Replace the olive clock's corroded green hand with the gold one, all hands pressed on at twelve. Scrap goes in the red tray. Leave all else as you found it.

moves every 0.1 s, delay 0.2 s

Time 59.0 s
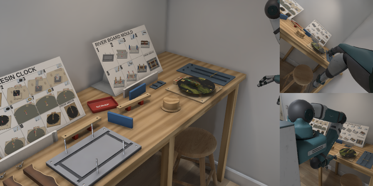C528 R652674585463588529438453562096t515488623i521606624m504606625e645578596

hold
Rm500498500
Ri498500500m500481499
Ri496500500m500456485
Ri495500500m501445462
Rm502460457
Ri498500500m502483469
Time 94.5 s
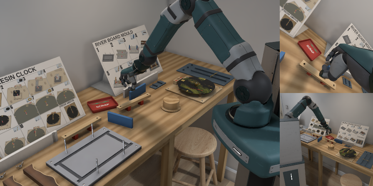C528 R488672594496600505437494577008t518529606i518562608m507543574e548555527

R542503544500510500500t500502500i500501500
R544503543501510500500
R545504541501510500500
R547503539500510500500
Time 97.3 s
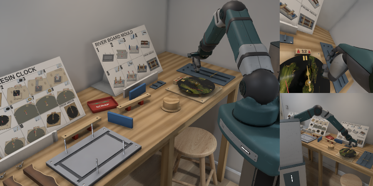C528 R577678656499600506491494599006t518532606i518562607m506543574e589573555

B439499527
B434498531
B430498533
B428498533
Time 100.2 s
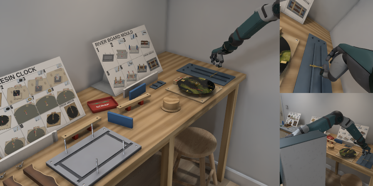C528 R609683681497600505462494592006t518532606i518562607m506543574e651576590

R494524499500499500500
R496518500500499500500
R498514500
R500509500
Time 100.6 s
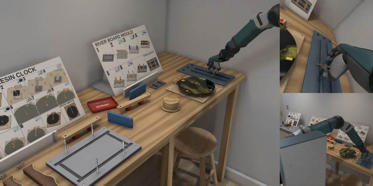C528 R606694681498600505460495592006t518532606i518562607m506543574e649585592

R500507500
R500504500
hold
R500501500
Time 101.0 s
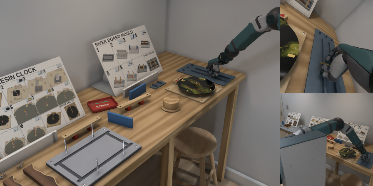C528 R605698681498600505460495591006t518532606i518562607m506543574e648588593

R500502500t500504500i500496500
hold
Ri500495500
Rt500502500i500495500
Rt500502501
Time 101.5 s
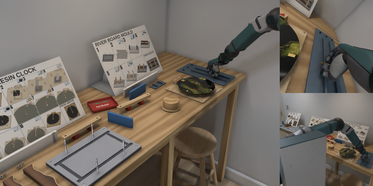C528 R605698681498600505460494591002t518534606i518559608m506543574e648589593

Ri501495500
Rt500498500i500499500
Rt500499499i500498499m500500498
Rt500500499m500500497
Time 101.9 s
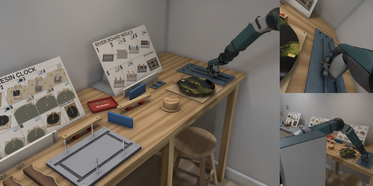C528 R605698681498600505460494591000t518536606i519555608m506543574e648589593

Rt500502499i500498499m500500497
Rm500500497
hold
hold
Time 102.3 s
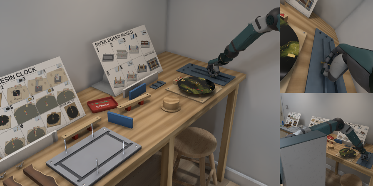C528 R605699681498600505460494591000t518535606i519555608m506543571e648589593

R501500499
R501498499
R500495500
R500492501
R500490500
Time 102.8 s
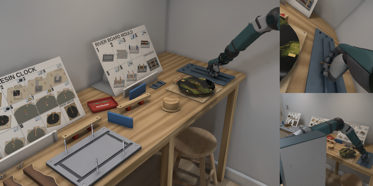C528 R605698681498600505460494591000t518535606i519555608m507543569e648588593

R500488500
R500487500
R500488500
R500491500
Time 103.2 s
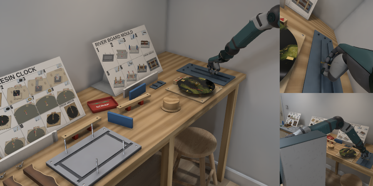C528 R605694681498600505460494591000t518535606i519555608m507543569e648586592

R500494500
hold
hold
hold
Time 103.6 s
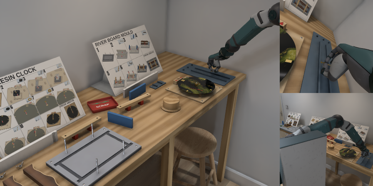C528 R605690681498600505460494591000t518535606i519555608m507543569e649583592

R500489499
R498478497
R491476487500498500500
R481482476500495500500
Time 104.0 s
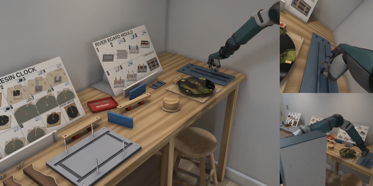C528 R605688681498600505460494591000t518535606i519555608m507543569e649582591

R472490465500493500500
R468495459500492500500
R467498458500492500500
R468499460499492500500
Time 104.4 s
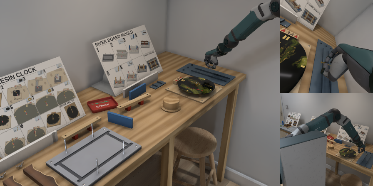C528 R597681670497600505453494588000t518535606i519555608m507543569e647573586

R471500463499493500500
R473500467500493500500
R477500471500494500500
R480501475499495500500
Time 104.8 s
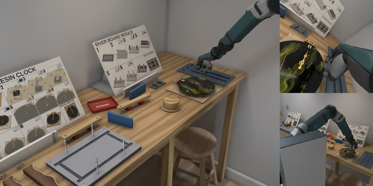C528 R585681654497600505444494583000t518535606i519555608m507543569e641567579

R485504481499496500500
R489507487
R494508492
R497507497
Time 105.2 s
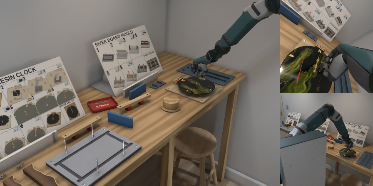C528 R578682645497600505439494579000t518535606i519555608m507543569e637566575

R499504499
R500502500
hold
hold
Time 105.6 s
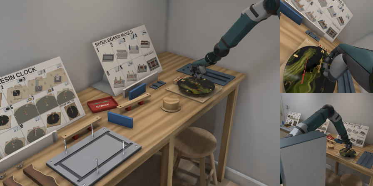C528 R577684644496600504438495579000t518535606i519555608m507543569e636567575

R500504500
R501509499
R501511499
R500510499
R500508500
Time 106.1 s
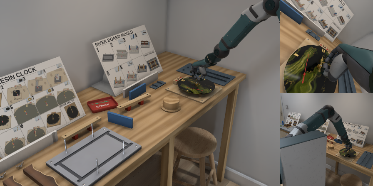C528 R577686644496600504438495579000t518535606i519555608m507543569e635569576

R500506500
R500504500
hold
R500501500
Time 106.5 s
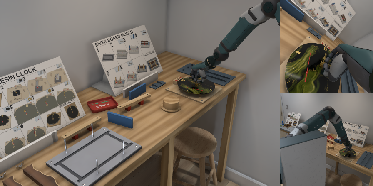C528 R577690643497600504438495579000t518535606i519555608m507543569e635571577

R500501500m500500499
Rt500501500i500499500
Rt500499500i500501500m500500501
Rt500496501i500504500m500500501
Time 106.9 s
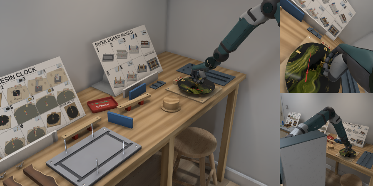C528 R577690644496600504438495579000t517535606i519555608m507543569e634571577

Rt500494501i499506500
Rt500496500i499508500m500500502
hold
Rm500500502
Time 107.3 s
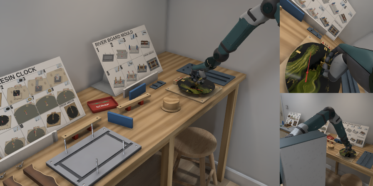C528 R577691644496600504438495579004t517532606i519558608m507543569e634571577

Rm500500503
R500498500
R500496500
R501492501
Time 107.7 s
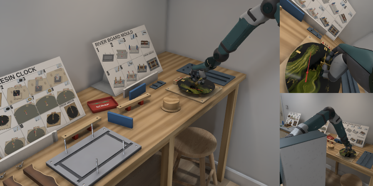C528 R577691644496600504438495579008t517530606i518564608m507543573e634571577

R503490504
R508492512500502500500
R512497520500504500500
R514500523500504500500
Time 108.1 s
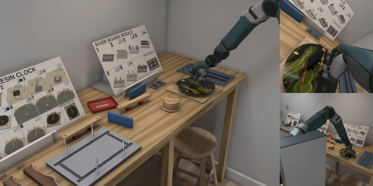C528 R578687645497600504439494579008t517530606i518564608m507543574e635570577

R514501522500504500500
R512501519500504500500
R511500516
R508501512501502500500
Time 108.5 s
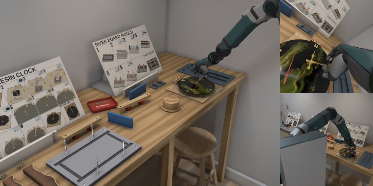C528 R583687654497600504444495582008t517530606i518564608m507543574e638571580

R506500509
R503500505500501500500
hold
R501500500
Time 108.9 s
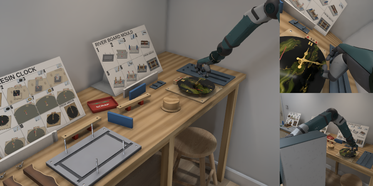C528 R586687658497600505446494584008t517530606i518564608m507543574e640573582

hold
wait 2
R501504499
R502509498
R502511498
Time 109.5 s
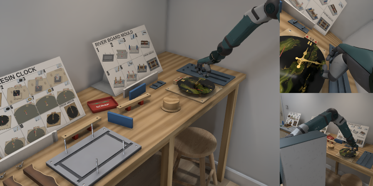C528 R586687658497600505446494584008t517530606i518564608m507543574e640573582

R500509500
R496506503
R492502506
R486500509500499500500
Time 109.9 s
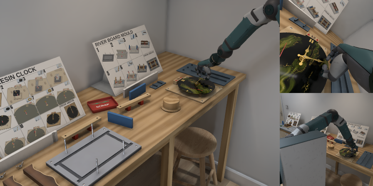C528 R587691658497600505446494584008t517530606i518564608m507543574e639575583

R481500510500498500500
R476500508500497500500
R474500505500497500500
R474499501501497500500
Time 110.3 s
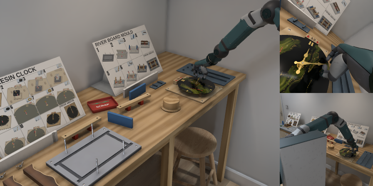C528 R582692661497600504445495583008t517530606i518564608m507543574e637580584

R477499498501497501500
R480499495500497500500
R483500494500497500500
R487500494
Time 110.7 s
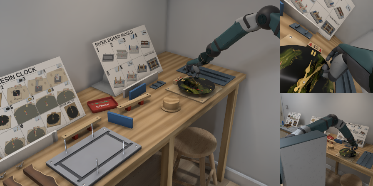C528 R571692662497600504441494581008t517530606i518564608m507543574e633585584

R491500495501498500500
R494500496
R496500497
R497500498
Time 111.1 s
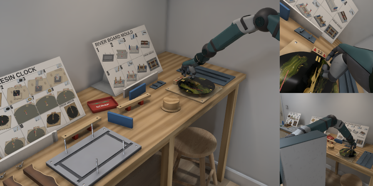C528 R566692660497600505438494579008t517530606i518564608m507543574e631587582

R498500498500500500500
hold
hold
R501499501
